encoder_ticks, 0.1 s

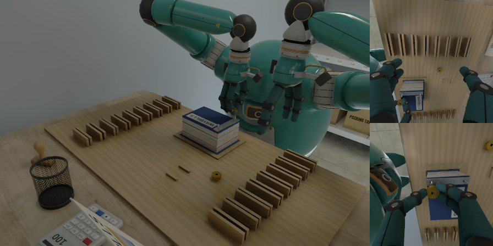R joints 148 43 -77 120 124 -83 107, 287 27 132, 0 0 -100, 100 1 0, 16, tips 0 -16 145, 12 17 146, -12 18 146. L joints 129 84 -57 118 -61 109 71, 397 224 204, 10 0 -99, 99 1 10, 116, tips 0 67 146, 12 -66 147, -12 -66 147. Torso joints 375. Base. Camera 962 488 512, -62 -62 -48, -71 70 2
3733,2539,1174,3410,3458,1108,3268,16,0,-16,145,12,17,146,-12,18,146,3514,3007,1396,3393,1356,3285,2857,116,0,67,146,12,-66,147,-12,-66,147,375,0,0,2048

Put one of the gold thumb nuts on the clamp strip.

3737,2529,1169,3403,3456,1113,3269,2,0,-5,141,12,7,142,-12,10,143,3515,3007,1396,3393,1356,3285,2857,116,0,67,146,12,-66,147,-12,-66,147,375,0,0,2048
